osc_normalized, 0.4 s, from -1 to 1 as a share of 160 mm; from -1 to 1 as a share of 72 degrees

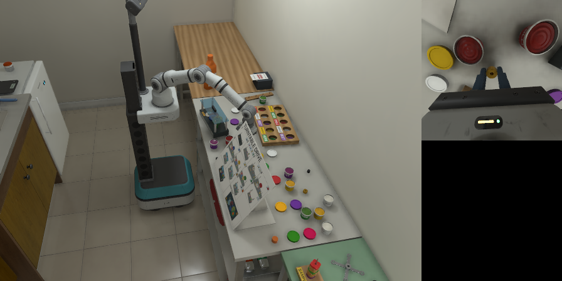R 555 -498 46, 1 0 -100, -61 79 -1, 24. Base. Camera 24 -1991 1462, 14 73 -67, 98 -18 1

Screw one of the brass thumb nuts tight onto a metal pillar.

[-0.204, 0.324, 0.544, 0.000, 0.003, 0.252, 0.62, 0.000, 0.000, 0.000]
